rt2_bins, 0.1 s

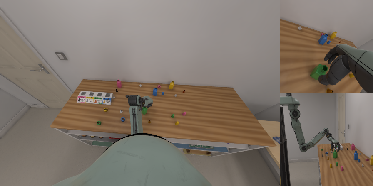R 543 -3 107, 0 0 -100, 74 -67 0, 61, tips 20 16 149, 31 96 150, 8 95 150, -13 48 80. Base. Head 5 50. Camera 107 6 818, 64 5 -77, 8 -100 0

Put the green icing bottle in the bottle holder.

0 128 128 120 128 128 129 162 128 130 128 128 125 128 128 125 128 128 128 128 128 128 128 128 128
